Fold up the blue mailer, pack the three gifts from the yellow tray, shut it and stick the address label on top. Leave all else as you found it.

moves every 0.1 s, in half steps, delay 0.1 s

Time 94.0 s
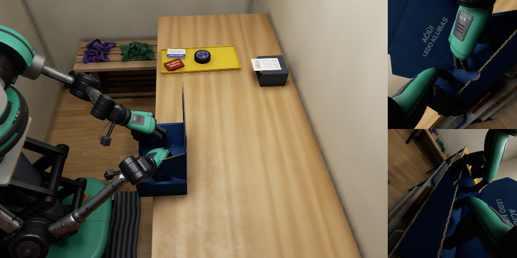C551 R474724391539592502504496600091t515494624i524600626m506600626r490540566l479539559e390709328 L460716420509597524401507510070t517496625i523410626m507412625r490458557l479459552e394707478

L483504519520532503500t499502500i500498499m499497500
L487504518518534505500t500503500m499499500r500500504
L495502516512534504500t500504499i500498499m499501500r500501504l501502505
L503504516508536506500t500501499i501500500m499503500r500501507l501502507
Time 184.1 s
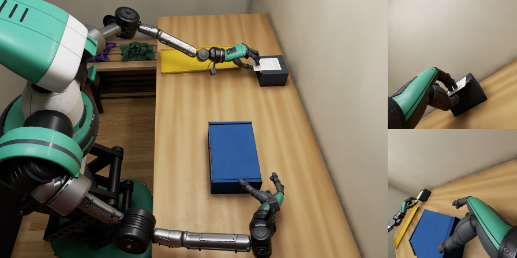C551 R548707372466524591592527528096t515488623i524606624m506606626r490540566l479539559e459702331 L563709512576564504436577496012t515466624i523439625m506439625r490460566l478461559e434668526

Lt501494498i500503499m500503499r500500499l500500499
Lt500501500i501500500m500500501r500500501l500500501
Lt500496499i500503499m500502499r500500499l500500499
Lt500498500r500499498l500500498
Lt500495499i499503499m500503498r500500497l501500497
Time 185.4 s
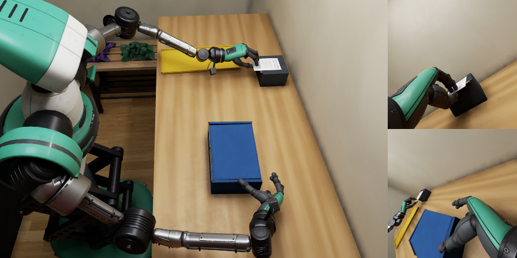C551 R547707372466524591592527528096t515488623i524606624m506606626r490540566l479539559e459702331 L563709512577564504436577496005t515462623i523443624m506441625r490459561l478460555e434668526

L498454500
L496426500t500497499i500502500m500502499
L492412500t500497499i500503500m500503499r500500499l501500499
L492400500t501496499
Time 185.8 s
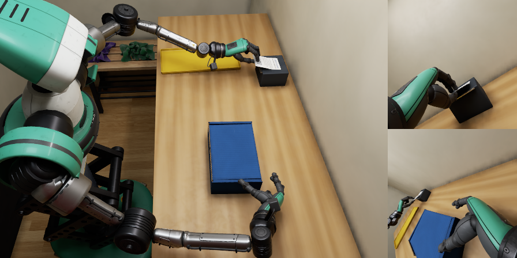C551 R548707372466524591592527528096t515488623i524606624m506606626r490540566l479539559e459702331 L563698512576564504436576496001t515459622i523444624m506443624r490459561l478460555e431663528

L494406500t501495499i499503499m500503499r500499498e484458509
L496442500t501495499i499503499m500503499l500499499e490470505
L498478498t501493498i499504499m499504499r500499498l500499498e496488502
Lt501492497i499505498m499505498r500499498
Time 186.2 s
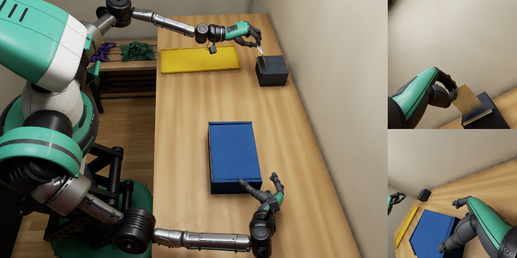C551 R547707372466524591592527528096t515488623i524606624m506606626r490540566l479539559e459702331 L562683511576565504435576496000t516457622i523445625m507445624r490458559l479459554e429657529

Lt501491497i499506498
Lt501490496i499507498m500506498r500499498l500500499
Ll500499499
L500500500t501489496
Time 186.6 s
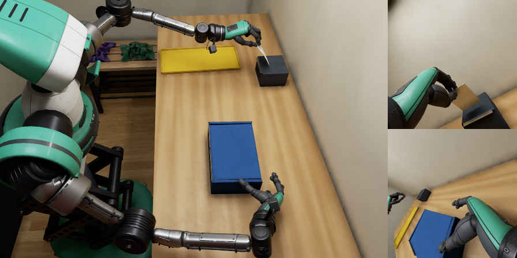C551 R547707372466524591592527528096t515488623i524606624m506606626r490540566l479539559e459702331 L562683511576565504435576496000t516457622i523446625m506446624r490457557l478459552e429657529

Li499507497l500499499
Lr499500499l500500499
Lt501488495m499506497
hold
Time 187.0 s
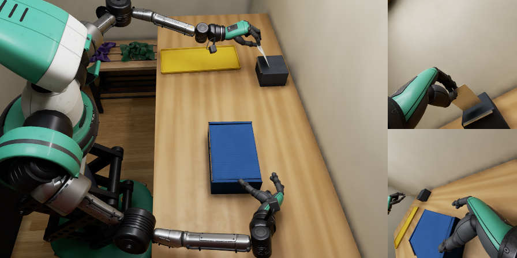C551 R548707372466524591592527528096t515488623i524606624m506606626r490540566l479539559e459702331 L562683511576565504435576496000t515457623i523447625m506446624r490457556l478458551e429657529

hold
hold
hold
hold
hold
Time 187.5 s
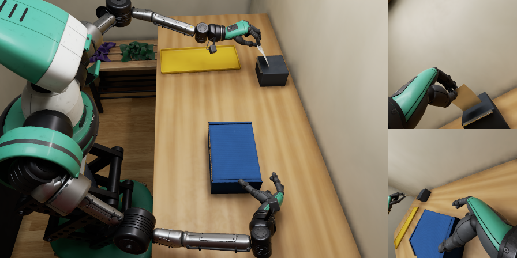C551 R548707372466524591592527528096t515488623i524606624m506606626r490540566l479539559e459702331 L562683511576565504435576496000t515457622i524446625m505446624r490457556l478458551e429657529

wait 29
Lt500488496m500507497
hold
hold
hold
hold
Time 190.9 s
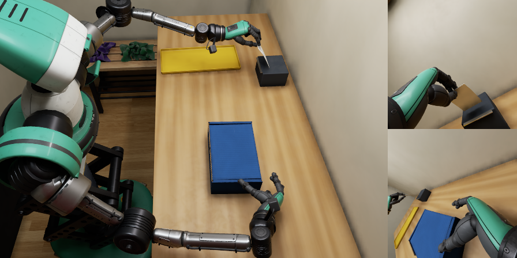C551 R548707372466524591592527528096t515488623i524606624m506606626r490540566l479539559e459702331 L562683511576565504435576496000t515457623i524446625m506446625r490457556l478458551e429657529

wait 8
R475506517500506500500 L488498457
R452514530500514500500 L474498415500502498500
R459520522 L468496394
R482520507 L465496396500502500500e508492496
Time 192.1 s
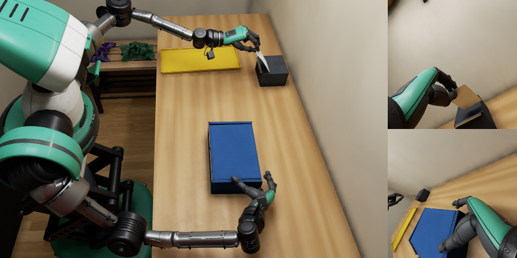C551 R541709376471525593594527522096t515488623i524606624m506606626r490540566l479539559e450711332 L557683497577564504436577497000t515457623i524446625m506446625r490457556l478458551e429657529

R496524500 L469500396e516490493
R500526500 L471500398e523494489
R498520500t496501500 L471500398500502500500e529496485
Rt491503501 L469498396e535496482
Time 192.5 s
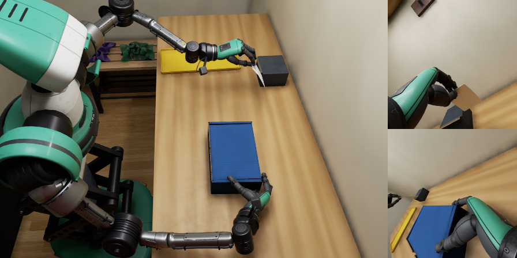C551 R541713376471524593594527522096t524485622i524606624m506606626r490540566l479539559e449712332 L551682475577564503436577497000t515457623i524446625m506446625r490457556l478458551e433655527

Rt488504501 L469500396e541500476
Rt486504501 L471500396500502502500e543498474
Rt485505500 L471498396e550498467
Rt485505500 L469500396500502500500e554500459
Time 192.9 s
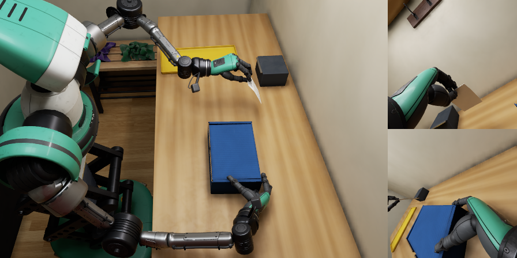C551 R540713376471524593593528522096t523485622i524606624m506606626r490540566l479539559e449712332 L544682453576565502435576498000t515457623i524446625m506446625r490457556l478458551e443655521

Rt484506500 L469498396e554500455
Rt482506500 L469498396500502500500e557500447
Rt481507500 L471500398e557502439
Rt483507500 L471500396e558502431
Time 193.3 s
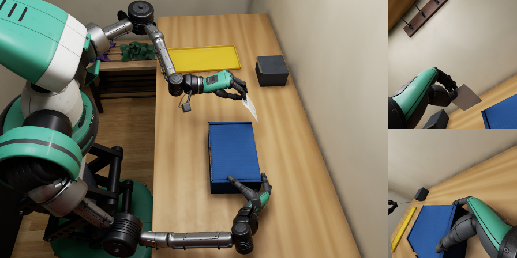C551 R540713376471524593593528522096t521486622i524606624m506606626r490540566l479539559e449712332 L537682431577564501436577499000t515457623i524446625m506446625r490457556l478458551e455655510

L471500396500502500500e554504427
Rt485507500 L471500396e550506423
Rt485507501 L471498396500502500500t500487494i498506498m500507495e544506416
Rt486507501 L471498404e536506418
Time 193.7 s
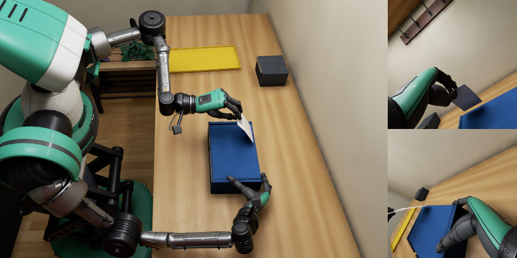C551 R540712376471524593593528522096t521486622i524606624m506606626r490540566l479539559e449712332 L531682409577564500436577499000t515457623i523446625m506446625r490457556l478458551e466656493

Rt488507501 L483500439e521504447
Rt490507501
Rt490506501 L502500500
L502504502500502502500
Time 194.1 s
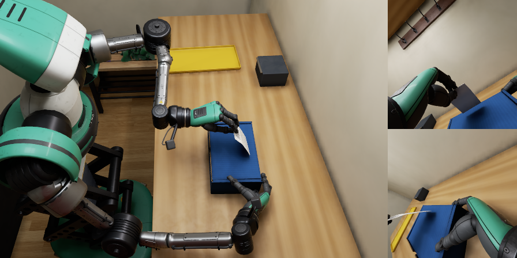C551 R540713376471524593593528522096t523487623i524606624m506606626r490540566l479539559e449711332 L528682402577564501436577500000t515456623i523446625m507446624r490457556l478458551e469657486

Rt490506501 L500522500500502508500t500488495m499506497
Rt491506501 L498542500499500516500
Rt490506500 L494552500501500524500
L488552499501500526500e500510500
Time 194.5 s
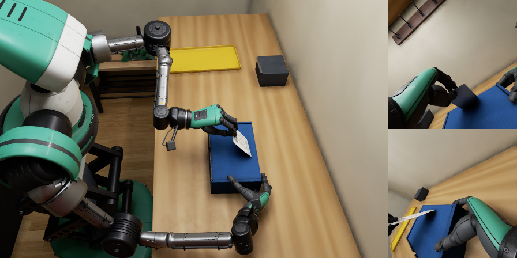C551 R540713376471524593594528522096t524487623i524606624m506606626r490540566l479539559e449712332 L527689401569572500428569500000t515456623i523446625m506446624r490457556l478458551e468660486

Rt490505500 L482552501501500528500e500508500
L478548501500500530500e500508500
Rt491504500 L482544501500500532500
Rt489504501 L488536499500500532500t500491496i499505498m500505498
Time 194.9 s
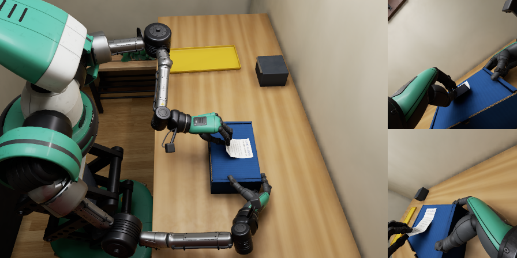C551 R540713376471524593594528522096t525489622i524606624m506606626r490540566l479539559e449712332 L522700402552585500415552500000t515457623i523446625m506446624r490457556l478458551e468662486

Rt488504501 L496522500500500534500t500497499i500502499m500502499
Rt487504501 L502512500500500536500t500500499i500499500m500499500
Rt487505501 L508508500500500538500t500500499i500498500m500499500
Rt487505501 L512508501500500538500t500497499i500499500
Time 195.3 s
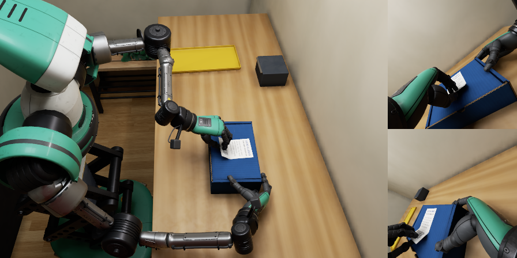C551 R540713376471524593594527522096t523488622i524606624m506606626r490540566l479539559e449712332 L521703402529596500404529500002t515462624i523445625m507444624r490457556l478458551e468662486

Rt486505500 L512508501500500538500t500497499i500499500m500499500
L510512499500500538500t500498499i500496500m500497500e505492484
L510516497500500538500t500502499i500491500m500492501r500501502l500501501
L508518496500500538500t500499499i500494501m500493503l501503503
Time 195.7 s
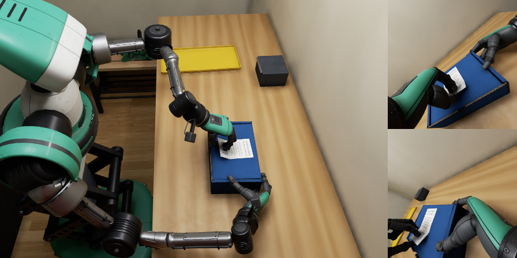C551 R540712376471524593594528522096t522489622i524606624m506606626r490540566l479539559e449712332 L522704401503600500400503500011t514467625i523441625m507442623r490457556l478458551e469660483

Rt487504500 L504516498501500526500t501504499i501489501m499488503r500502506l501502505
L498514498501500514500m499491502r500501504l501501503
Rt486504500 L494516500504500508500t501507499i502486501m499488501l500500502
L492512500502500506500t501507500r500500502l500500502
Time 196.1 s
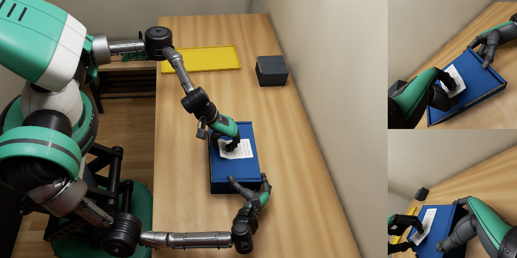C551 R540713376471524593593528522096t523488622i524606624m506606626r490540566l479539559e449712332 L521705401491600500400491500023t514469623i524431625m506432624r490459561l478460555e470661481

L490510497502500506500t501513500i501491500m500488502
Rt485505500 L490506497502500506500t501515501i500493500m500490502r500500502
L490506497502500506500t500514501i500492500m500490501r500500502l501500502
Lt500503501m500493501r500500502
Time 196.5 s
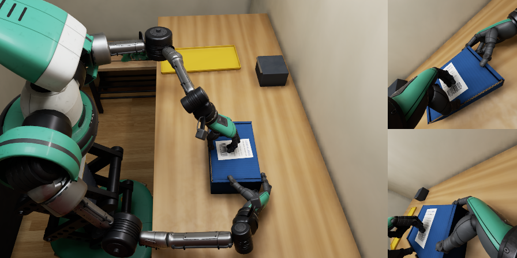C551 R540712376471524593594528522096t522489622i524606624m506606626r490540566l479539559e449712332 L519705401488599500401488500046t516482624i524421625m505421625r490459563l478461557e470661481

L500508500500500504500i500498500r500500502
Li500500501m501498501r500500502l500500502
Rt485505500 Lt500498500i500502501m501499501
Li500503500m501500501r500501501
Li500504500m501501501
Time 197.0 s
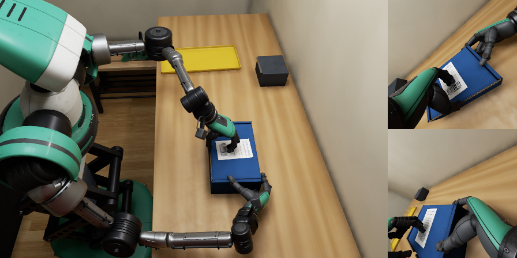C551 R540712376471524593593528522096t522489622i524606624m506606626r490540566l479539559e449712332 L519704401487599500401487500046t515481624i524420625m506420625r490459566l478461560e470661481

Rt484505500 Li500505500m501502501
Lm501502501
Li500502500m501503501
Lm501503501
Lm500503501
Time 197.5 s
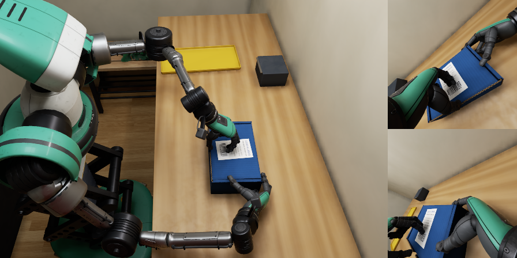C551 R540712376471524593593528522096t522488622i524606624m506606626r490540566l479539559e449712332 L519705401487599500401487500042t515481624i524425625m507422625r490460566l478461560e470661481

Lm500503501
Rt484506500
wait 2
Rt483505500 Lm500501500
hold
Rt483506500
Lm499500500
hold
L500508500
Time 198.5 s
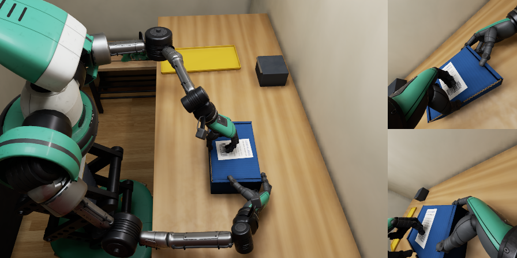C551 R540712376471524593593528522096t521488622i524606624m506606626r490540566l479539559e449712332 L519705401487599499401487500040t515481624i524425625m506426625r490460566l478461560e470661481

Li500501500
hold
hold
Li500502500m500499500
hold
Lm501499500
hold
hold
Lm500499500
hold
hold
Li500502500
Rt484506500
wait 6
Rt485506500 Li500502501
hold
hold
Lm500501500
hold
hold
Li500501499
hold
hold
hold
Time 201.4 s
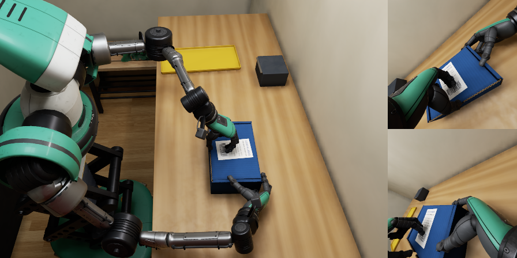C551 R540712376471524593593528522096t521488622i524606624m506606626r490540566l479539559e449712332 L519705401487599499401487500040t515481624i524427625m506426625r490460566l478461560e470661481

hold
hold
hold
Li501500500
Rt486505500 Li501500500
Li500500501
hold
Li500499500
Li500499500
hold
hold
Li500499500
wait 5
L485508487i500498500
L471506476i500498501
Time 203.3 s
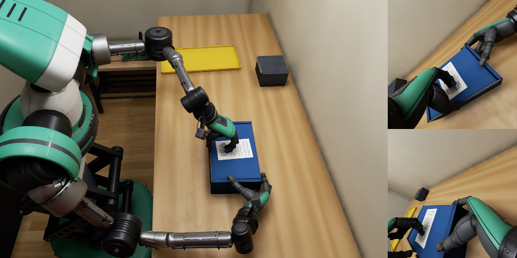C551 R540712376471524593593528522096t521488622i524606624m506606626r490540566l479539559e449712332 L519705401487599499401487500040t515481624i524426625m506426625r490460566l478461560e470661481

Rt486505500 L485506477i500499501
L513504487
L538504494
L556504497
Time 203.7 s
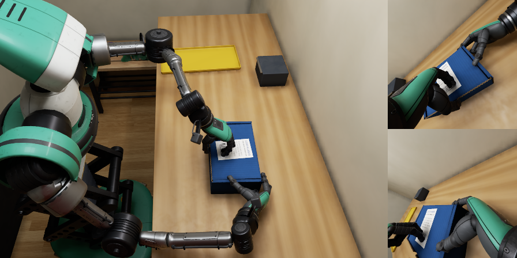C551 R540712376471524593593528522096t521488622i524606624m506606626r490540566l479539559e449712332 L517705397486599500401486500039t515481624i523427625m506426625r490460566l478461560e471661477

L562504499
Rt487505500 L562502501e505490476
L560502503i501495500
L558504507i501495500
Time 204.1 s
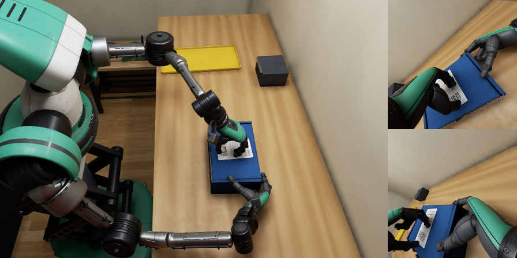C551 R540712376471524593593528522096t521488623i524606624m506606626r490540566l479539559e449712332 L529704397486599500401486500039t515481624i523428625m506426625r490460566l478461560e472660472

L545504518i501494500
L532504530i501495501
Rt486505500 L514504541
L496504542i500496501
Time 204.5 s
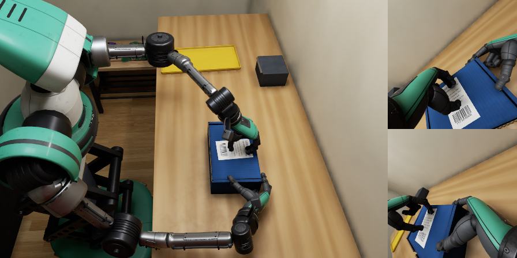C551 R540712376471524593593528522096t522489622i524606624m506606626r490540566l479539559e449712332 L537704401486599499401486500040t515481624i524425625m506426625r490460566l478461560e472660473

L474506531
L459508518
L450508507i499501500
L446510503i499503500e493498526
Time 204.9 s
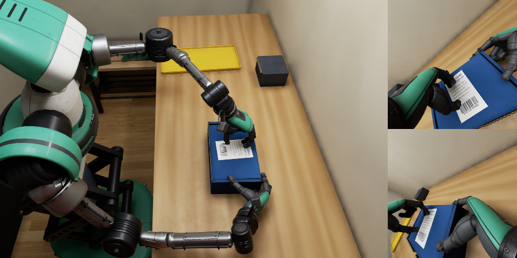C551 R540712376471524593593528522096t522488622i524606624m506606626r490540566l479539559e449712332 L531704406487599499401487500043t515481624i524420626m506426625r490460566l478461560e470661481

L444510501i499504500
Rt486506501 L442510501i499505500
L442510499i500505499
L446508499i500505499
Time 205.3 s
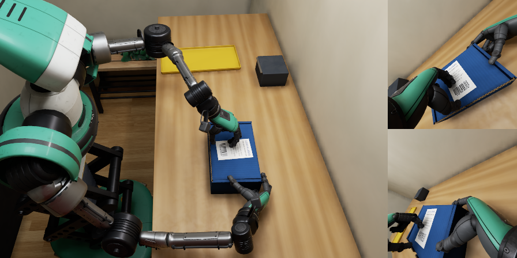C551 R540712376471524593593528522096t522488622i524606624m506606626r490540566l479539559e449711332 L519705407488599499401488500042t515481624i523423626m506426625r490460566l478461560e468661486

Rt486506500 L466508500i500505499
L488506501i500503500
L498504500
Rt487505500
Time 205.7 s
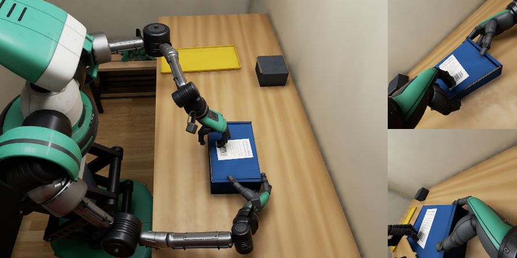C551 R540712376471524593593528522096t522489623i524606624m506606626r490540566l479539559e449712332 L513705407487599500401487500039t515481624i523428625m506426625r490460566l478461560e468661488

Rt488504500
Rt487505500 Li500499500
R504496498t487505500 L498488506500500496500t500506500i500493500m500493500
R508468498t486505500 L493458516501502488500i500491500m500492500
R507452474 L498440536501506482500i500493500m500494500
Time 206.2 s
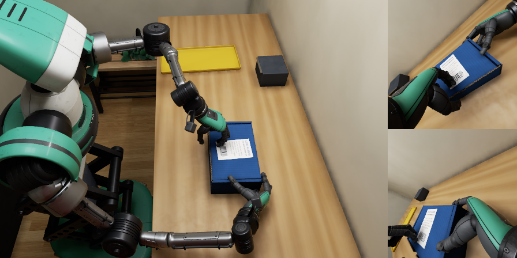C551 R541710376471524593594528522096t514491623i524606624m506606626r490540566l479539559e450711332 L512701408490600500400490500048t515484624i523422625m507421625r490460566l478461560e467660490

R499452434 L511446561499512482500t500506500i500494500m500495500e471476563
R491458407t503496501 L522456577499516486500e460482576
R487462399t506495501 L526460581499516488500t500507500i500494500m500494500e452490578
R487462399 L526460583499516488500t500503500i500497500m500497500
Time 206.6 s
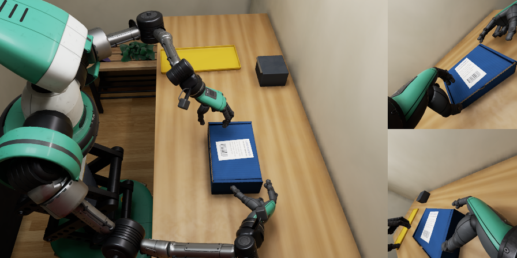C551 R540701359471524593594527522096t512489623i524606624m506606626r490540566l479539559e451707324 L516691423502600499401502511060t515490624i524416625m507415625r490460566l478461560e459656504

R487464399 L524460583499516488500t500507500i500493500m500494500
R490472421 L526462583499516486500t500503500i500497500m500497500
R496486462t501500500 L526462581499516486500t500508500i500492500m500493500
L519472565499512490500
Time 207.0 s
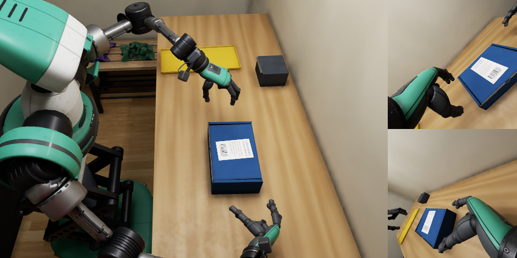C551 R538695343471524593594527522096t515488623i524606624m506606626r490540566l479539559e452701317 L522683440512599498403512523071t515496624i524410625m507410625r490460566l478461560e448656517

L508486532498506496500
hold
hold
L500500498
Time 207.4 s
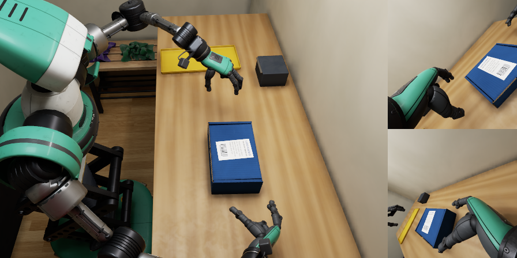C551 R538695343471524593594527522096t515488623i524606624m506606626r490540566l479539559e452701317 L523681444514599496404514525080t515500624i524406625m507406625r490460566l478461560e445656520

hold
hold
L500500500
R498500500
hold
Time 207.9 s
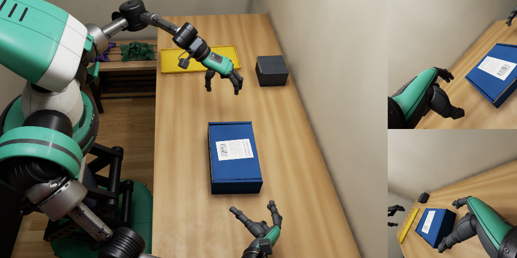C551 R538695343471524593594527522096t515488623i524606624m506606626r490540566l479539559e452701317 L523681444514599497404514525080t515501624i524406625m507406625r490460566l478461560e445656520

hold
hold
hold
hold
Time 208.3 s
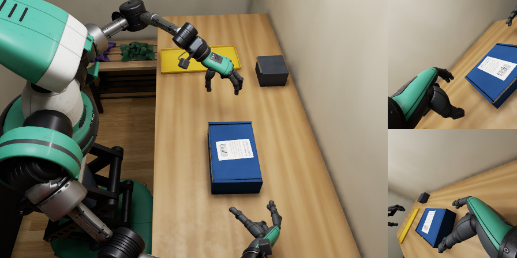C551 R538695343471524593594527522096t515488623i524606624m506606626r490540566l479539559e452701317 L523681444514599497404514525080t515501624i524406625m507406625r490460566l478461560e445656519

hold
hold
hold
hold
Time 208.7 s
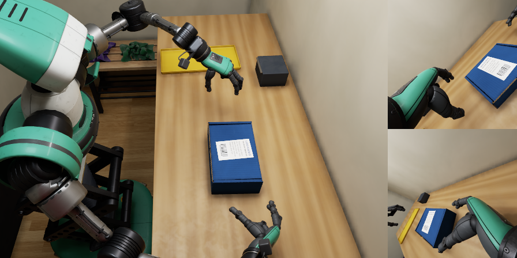C551 R538695343471524593594527522096t515488623i524606624m506606626r490540566l479539559e452701317 L523681444514599497404514525080t515501624i524406625m507406625r490460566l478461560e445656519

done
